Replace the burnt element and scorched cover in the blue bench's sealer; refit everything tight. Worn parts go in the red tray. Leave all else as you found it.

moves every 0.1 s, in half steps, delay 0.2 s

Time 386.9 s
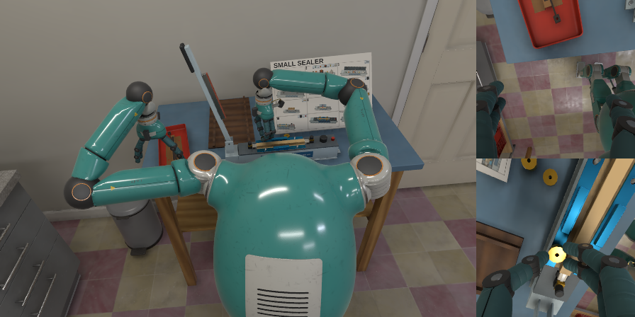C541 R509683487499600500556501417017t500483645i512517646m488517647e583638478 L421664441500600500599500488126t500575645i512426647m488426647e386642386

R500512500500476500500t500505500i500496500m500496500
R500508500
R500506500t500501500i500499500m500499500
Rt500504498i500498499m500497499
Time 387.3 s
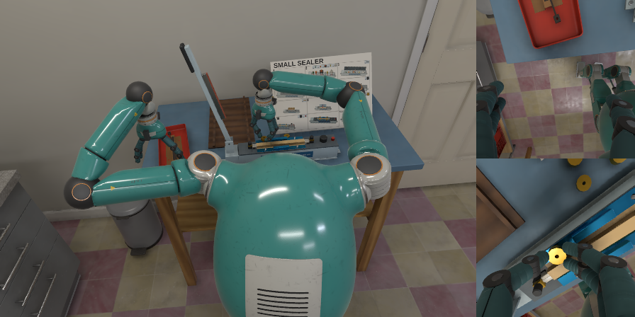C541 R509685487500600500585501447016t500483646i512516646m488517647e582641478 L421664441500600500599500488126t500575645i512426647m488426647e386642386

Rt500508496i500495498m500493497
Rt500511495i500493497m500491497
R502504500500508500500
R502504500498550500500e502490498
R502504500498596498500i500494498
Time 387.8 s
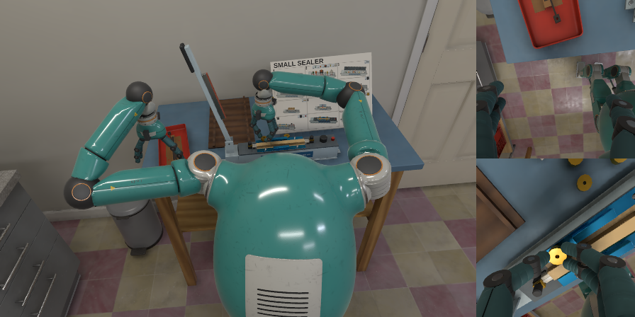C541 R509685487500600500585501447014t500484645i512515646m488517646e582641479 L421664441500600500599500488126t500575645i512426647m488426647e386642386

R502502500498616498500e502482496
R502502500498620498500
R502502500498622500500e506478494
R502502500498622500500t500509497i500495499
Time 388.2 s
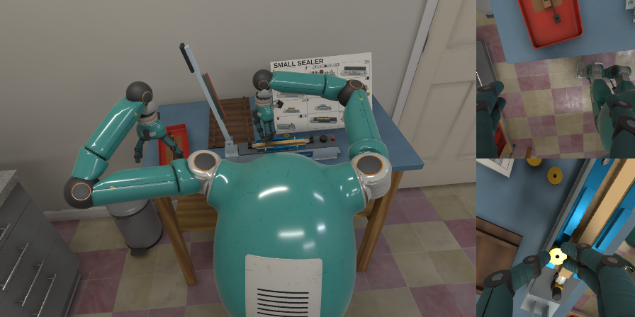C541 R509685487500600500542500409013t500485645i512514646m488516646e583638478 L421664441500600500599500488126t500575645i512426647m488426647e386642386

R502502500498620498500i500494498
R500502500498620498500m500491497e501474492
R500502500498620500500
R500502500498622500500
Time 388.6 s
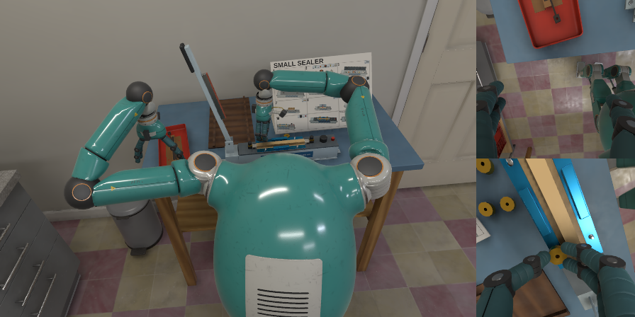C541 R509685487500600500456500410013t500485645i512515646m488516646e584635477 L421664441500600500599500488126t500575645i512426647m488426647e386642386

R500502500498622500500
R500502500498620498500e499472490
R500502500498620498500
R500502502498620500500
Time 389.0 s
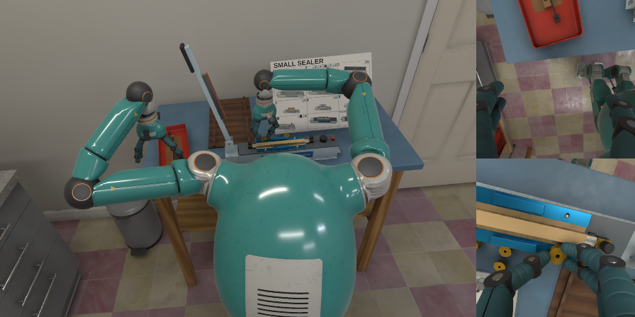C541 R510685487500600500406500467013t500485645i512515646m488516646e584630475 L421664441500600500599500488126t500575645i512426647m488426647e386642386

R500502502498622500500e497472488
R498500502498620500500
R498500502498620498500
R500502502498620500500e495472486
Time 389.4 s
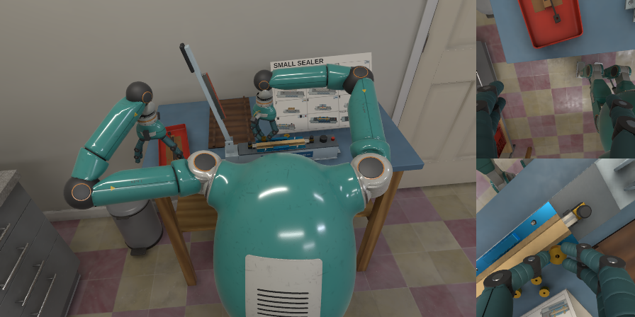C541 R510685486500600500421500562013t500485645i512515646m488516646e584624473 L421664441500600500599500488126t500575645i512426647m488426647e386642386

R500502504500620500500
R500500504500620498500
R500502504498620498500e491468483
R500502504498620500500
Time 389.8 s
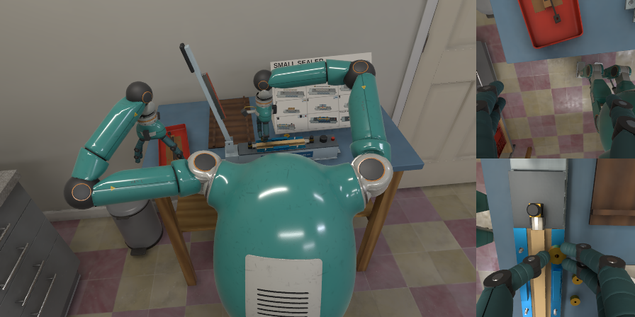C541 R509685486499600500499500600013t500484645i512514646m488515646e583618470 L421664441500600500599500488126t500575645i512426647m488426647e386642386

R500502502498620500500t500511496m500494498e489466479
R500502502498612500500
R502500502498570500500
R502500502500526500500
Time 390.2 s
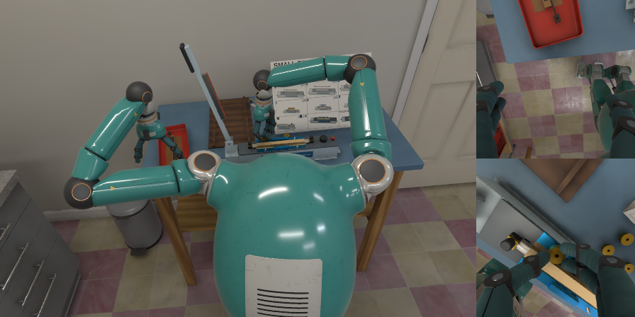C541 R509685486499600500577500564012t500484645i512514645m488515646e581611466 L421664441500600500599500488126t500575645i512426647m488426647e386642386

R502502502t500507498i500498500m500496499
Rt500505498i500500501m500498499
Rt500504498
R502496500t500502500i500499500m500499500
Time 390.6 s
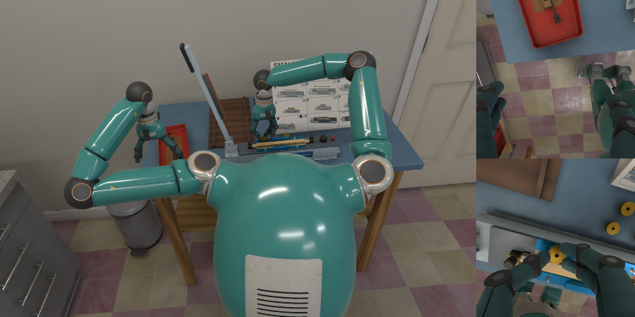C541 R509685486499600500593501537013t500484645i512514646m488515646e580609464 L421664441500600500599500488126t500575645i512426647m488426647e386642386

R502490500500492498500t500499500i500500499m500501500
R502492500500450500500t500498500i500502499m500502500e504508506
R500498498502406500500t500496500i500504500m500504500e509522515
R500500500502384500500t500496500
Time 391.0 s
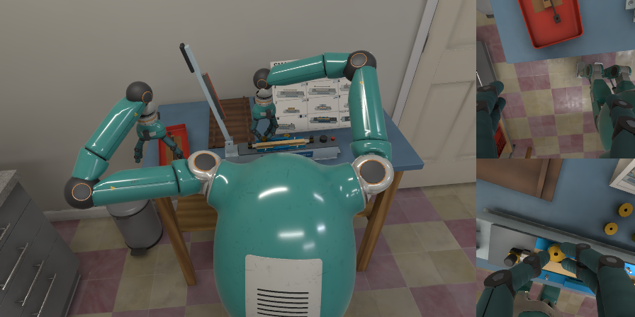C541 R509684486500600500590500543013t500484645i512514646m488515646e580608464 L421664441500600500599500488126t500575645i512426647m488426647e386642386

R500500500502380500500i500503501e511532519
R502500500502380502500i500503501m500502501
R502500498502382502500t500501500i500501501e509528515
R502502500502382500500t500504499i500498500m500499500
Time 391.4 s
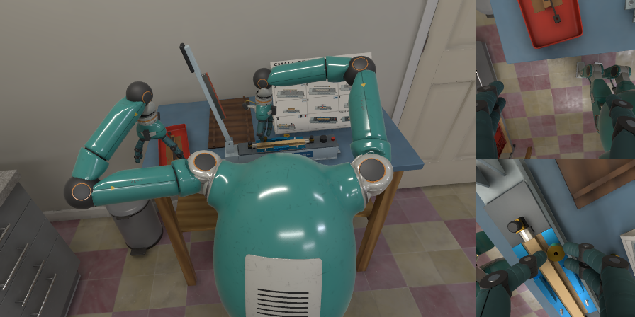C541 R509684486500600500528500596021t500480645i512518646m488518646e582614468 L421664441500600500599500488126t500575645i512426647m488426647e386642386

R500502500502380500500t500502500i500498500m500498500e505528514
R500502502502380500500t500503499i500497499m500496499
R500500502502382500500t500499500i500499500m500499500e503526512
R500500502502382502500i500501500
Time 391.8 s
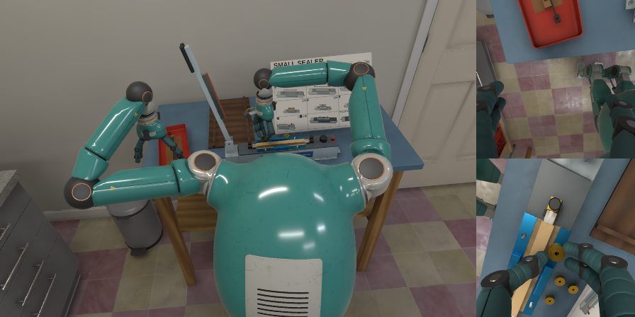C541 R510684486500600500443500582018t500482645i512517647m488518646e584621471 L421664441500600500599500488126t500575645i512426647m488426647e386642386

R500500500502380502500t500499501e503524510
R500502500502380500500i500501500
R500500502502380500500e499522508
R500500502502380500500
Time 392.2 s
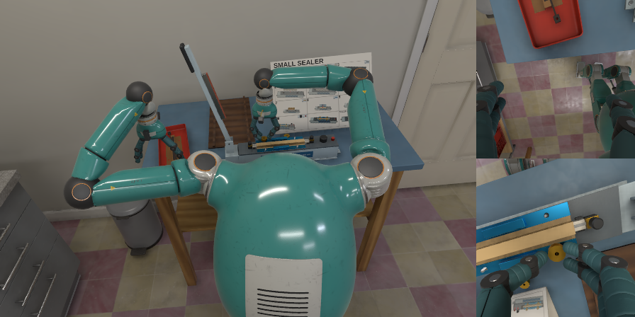C541 R510684487499600500400499507018t500482645i512517646m488517646e584627474 L421664441500600500599500488126t500575645i512426647m488426647e386642386

R500500502502380500500
R498500500502382502500e498518506
R498500500502382502500
R498500500502380500500
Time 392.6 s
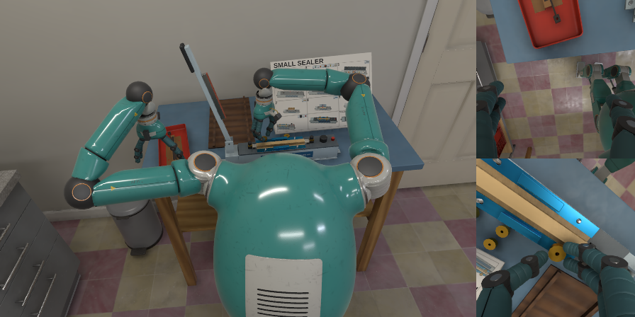C541 R509684487500600500432500427018t500482646i512518646m488517646e584632476 L421664441500600500599500488126t500575645i512426647m488426647e386642386

R498502500502380500500e494520506
R498500500502382500500
R500500498502380500500e496516504
R500502500502380502500
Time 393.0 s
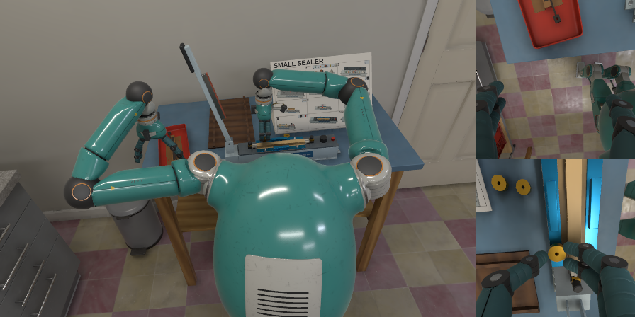C541 R509684487500600500513500401018t500482646i512518646m488517646e583637477 L421664441500600500599500488126t500575645i512426647m488426647e386642386

R498502500500390502500t500501500e496516504
R498506500500430500500t500504498i500498499m500498499
R500510500502474500500t500504500i500497500m500497500
R500510498t500504500i500496500m500496500
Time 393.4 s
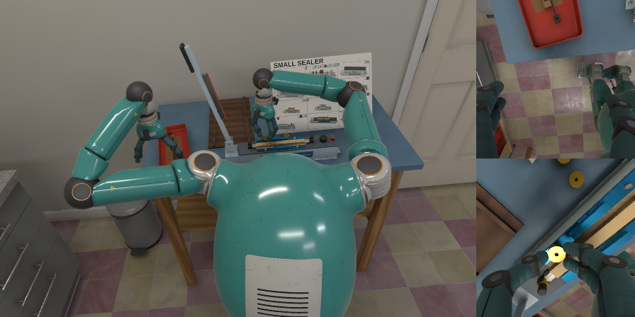C541 R509684487500600500582500442018t500482646i512517646m488517646e582641478 L421664441500600500599500488126t500575645i512426647m488426647e386642386

R502506500t500499500i500501500m500501500
Rt500504498i500498499m500498499
R500506500498508498500t500505498
R500504500498550498500t500507498i500497499m500496499
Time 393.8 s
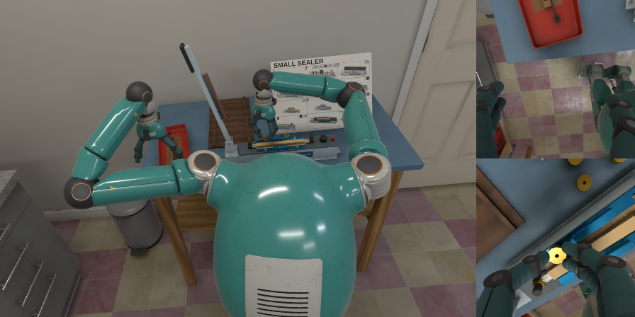C541 R509685487499600501585501447016t500483645i512516646m488516646e582641478 L421664441500600500599500488126t500575645i512426647m488426647e386642386

R502504500498596500500t500507498i500496499m500495499e506484496
R504504500498618500500t500507497i500495498
R502504500498622498500t500508497i500494498m500494498
R502504498498622498500t500509497m500493498
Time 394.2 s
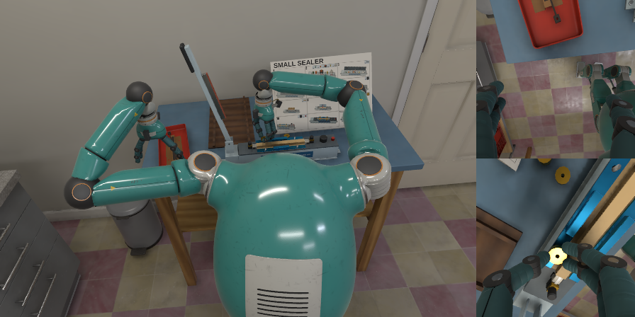C541 R509685487499600500561501421014t500484645i512516646m488516646e583640478 L421664441500600500599500488126t500575645i512426647m488426647e386642386

R502502498498622498500e504478494
R502504498498622498500
R502504498498622500500
R502504498498622500500e506480494
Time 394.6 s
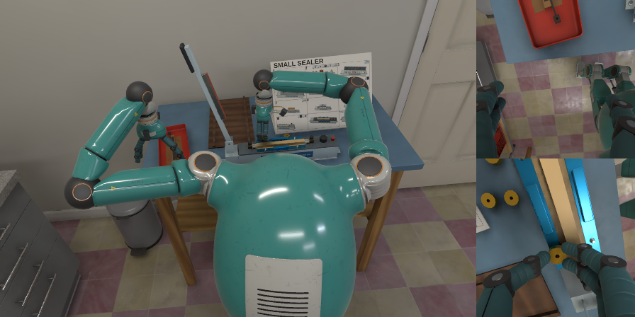C541 R509685487500600501477501403013t500485645i512515646m488516646e584636477 L421664441500600500599500488126t500575645i512426647m488426647e386643386

R500504498496622500500
R500502498496622500500
R500504500498622500500e501476492
R498504500498622498500
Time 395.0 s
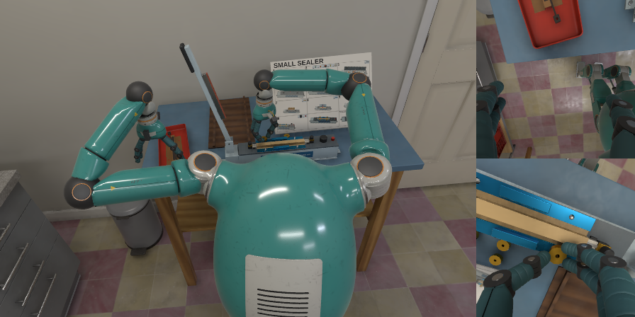C541 R510685487500600500406500466013t500485645i512515646m488516646e584632476 L421664441500600500599500488126t500575645i512426647m488426647e386642386

R498502500498622498500
R500502500498624500500e501472488
R500502500498622500500
R498502502498622500500
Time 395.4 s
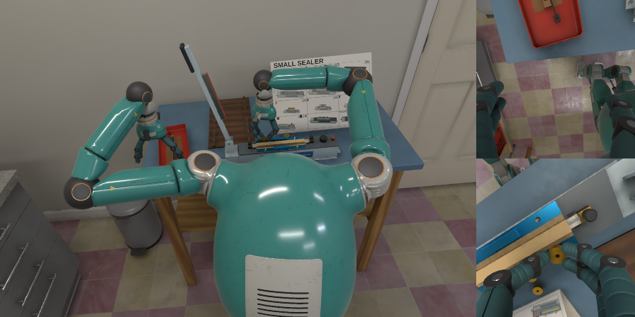C541 R510685486500600500414500552013t500485645i512515646m488516646e584627474 L421664441500600500599500488126t500575645i512426647m488426647e386642386

R498502502498622500500e495470486
R500502502498624500500
R500502502498622500500t500506498i500497499m500495498
R500502502498620498500t500504499i500499500m500497499e493468482
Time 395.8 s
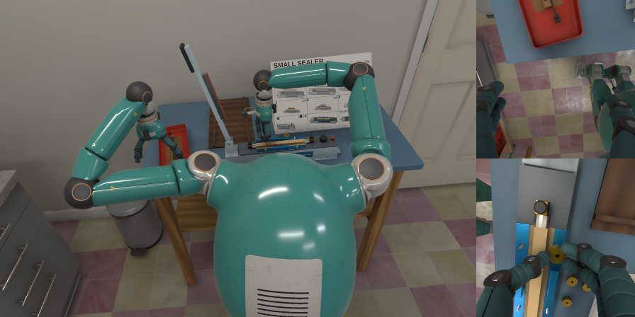C541 R509685486500600500487500599013t500485645i512515646m488515646e583621471 L421664441500600500599500488126t500575645i512426647m488426647e386642386

R500502502498622498500
R500502502498622498500
R502502502498614500500e491468481
R502502502500572500500
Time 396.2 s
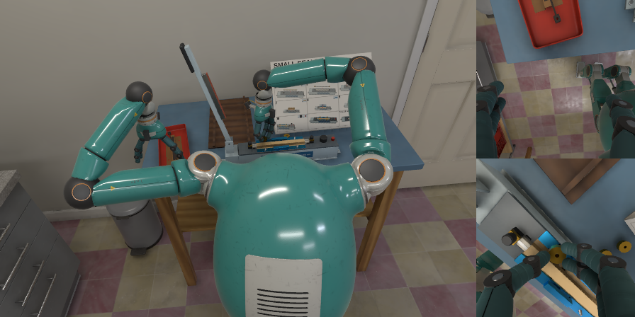C541 R509685486500600500569500572014t500484645i512515646m488516646e582614468 L421664441500600500599500488126t500575645i512426647m488426647e386642386

hold
hold
hold
R502496500t500502499i500499500m500499499
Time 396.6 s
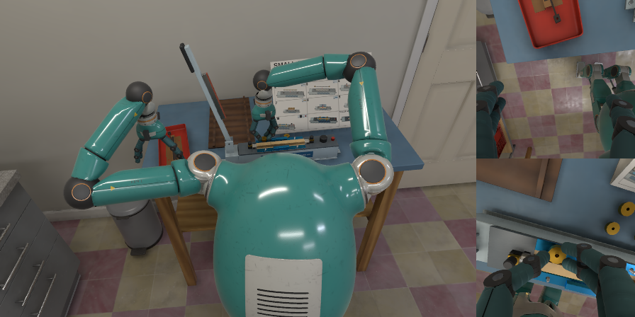C541 R509685486500600501593500537014t500484645i512515646m488515646e580610465 L421664441500600500599500488126t500575645i512426647m488426647e386642386

R502490500500492500500t500501500i500500501m500500501
R502492500500450500500t500498500i500502500m500502500
R502498500502406500500t500495500i500504500m500504500
R502500500502386500500i500503500m500503500e509528517
R500500500502382500500t500497500i500502500
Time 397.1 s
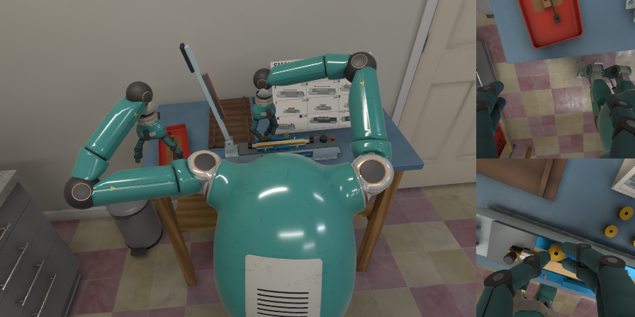C541 R509684486500600500586500550014t500484645i512515646m488516646e581611466 L421664441500600500599500488126t500575645i512426647m488426647e386642386

R500500500502380500500i500501500
R500502500502382500500e507530516
R502500500502380502500t500503499i500498499m500498499
R502500500502380500500t500502500i500498500m500499500e505526512
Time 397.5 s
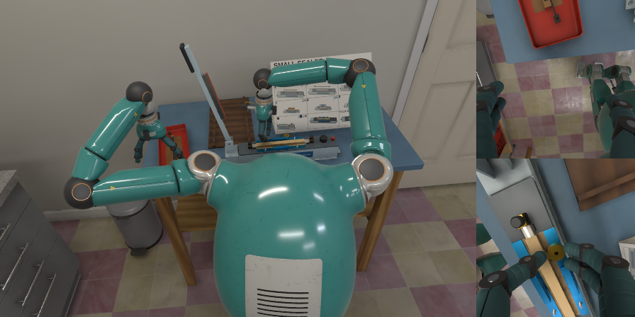C541 R510684486500600500517500598021t500480645i512518646m488518646e583618470 L421664441500600500599500488126t500575645i512426647m488426647e386642386

R502500500502380500500t500503500m500498500
R500500500500380500500t500506498i500496499m500496499e499522510
R500502502502380500500t500501500i500499500m500499500
R500502502502380502500t500498501i500501501m500501501
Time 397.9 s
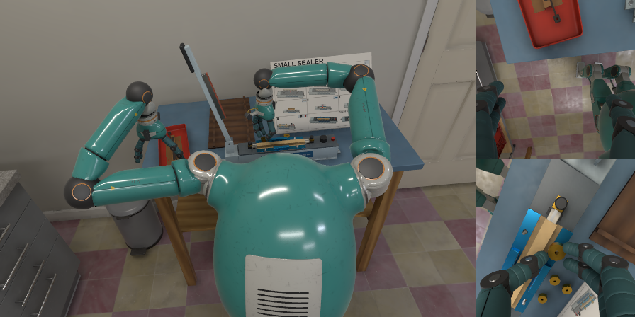C541 R510684486500600501434499575018t500482645i512517646m488517646e584624473 L421664441500600500599500488126t500575645i512426647m488426647e386642386

R500500502502380502500e501526510
R500500502502380500500
R498500500502382500500e496518506
R498500500502382500500
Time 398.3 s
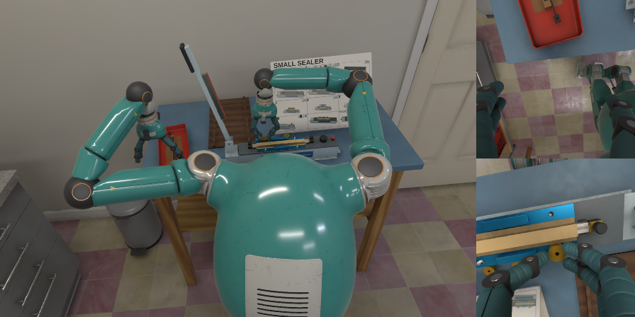C541 R510684487499600500400499496017t500482645i512517647m488517647e585630475 L421664441500600500599500488126t500575645i512426647m488426647e386642386

R498500500502380500500
R498502500502382500500e496520506
R500502502502380502500
R498500500502380502500e498514504
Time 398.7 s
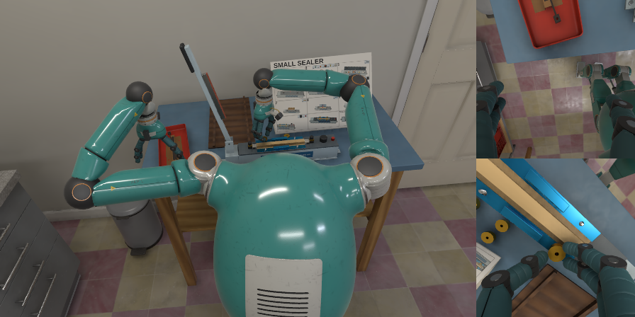C541 R509684487500600500440500420018t500482646i512517647m488517647e584635477 L421664441500600500599500488126t500575645i512426647m488426647e386642386

R498500500502380500500
R498500500502380500500
R500502500502380500500e496518504
R500502500502390502500t500501500i500499500m500499500
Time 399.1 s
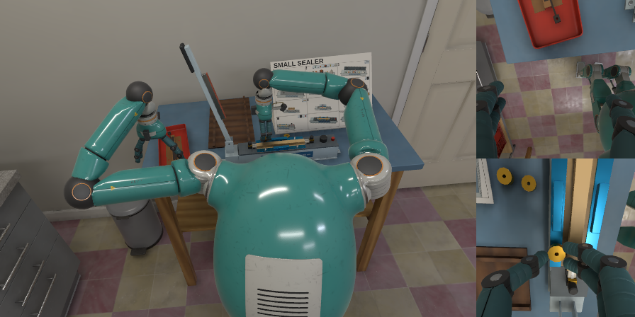C541 R509684487499600501524501403018t500482646i512517647m488517647e583638478 L421664441500600500599500488126t500575645i512426647m488426647e386642386

R500506498500430500500t500504499i500496499m500496499
R500510498500474500500t500503500i500496500m500496500
R498510500t500502499i500498499m500498499
R500508500t500505498i500497498m500497498
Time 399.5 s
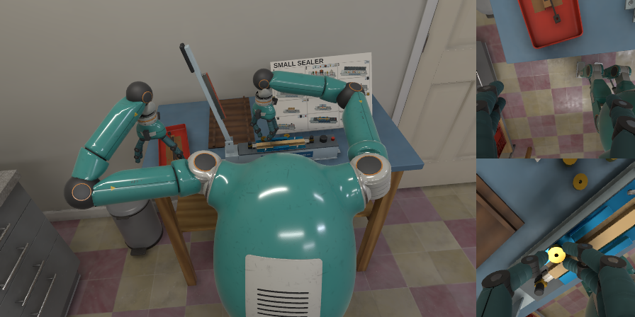C541 R509684487499600500582501442017t500482645i512517647m488517647e582642479 L421664441500600500599500488126t500575645i512426647m488426647e386642386

hold
R500506500500508498500i500497499m500497499
R500506500498550498500
R502506500498596498500e504484496
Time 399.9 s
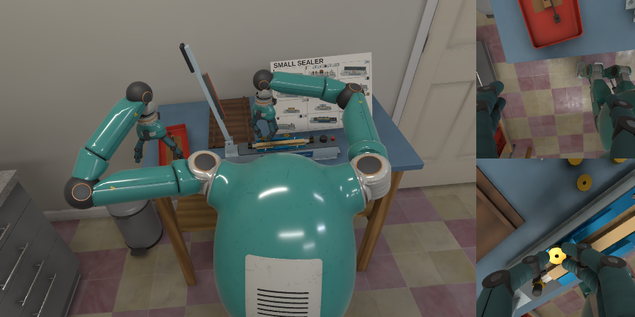C541 R509685487499600501584501446014t500484645i512515646m488515646e582642479 L421664441500600500599500488126t500575645i512426647m488426647e386642386

R502506500498616500500
R502506500498622500500
R502506500498622498500
R502506500498622498500e502482496
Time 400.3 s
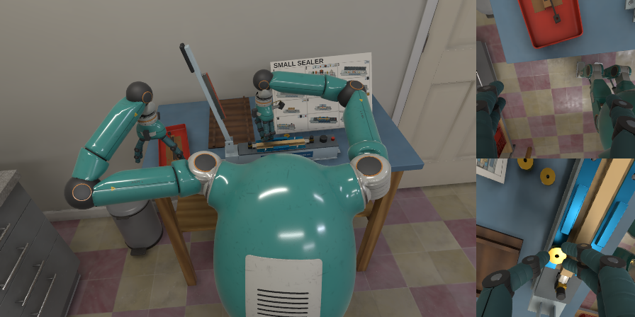C541 R509685487500600501543501410014t500484645i512515646m488516646e583640478 L421664441500600500599500488126t500575645i512426647m488426647e386643386

R500506500498622498500
R500506498498624500500e504478494
R500506500498624500500
R500506500496624500500
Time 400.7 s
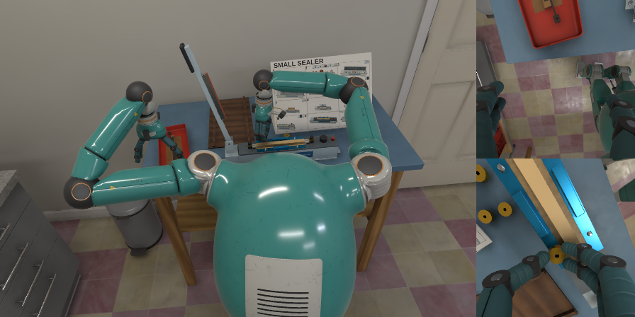C541 R509685487500600501447501415014t500484645i512515646m488516646e583636477 L421664441500600500599500488126t500575645i512426647m488426647e386642386

R500504500496622500500e503476492
R500504500498622500500
R500506500498624498500
R500504500498622498500
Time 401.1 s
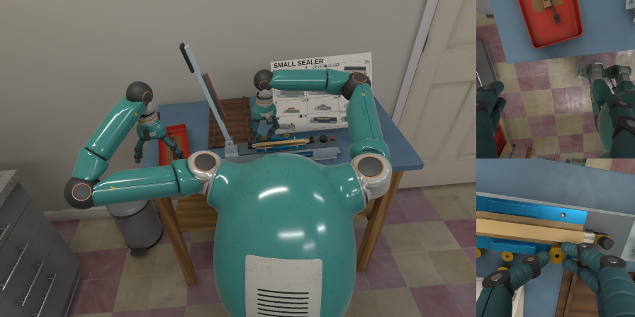C541 R510685487500600500403500477014t500484645i512515646m488516646e584632476 L421664441500600500599500488126t500575645i512426647m488426647e386642386

R500504500498622500500e501474490
R500504500498624500500
R500504502498622500500
R500504502498622500500e497472488
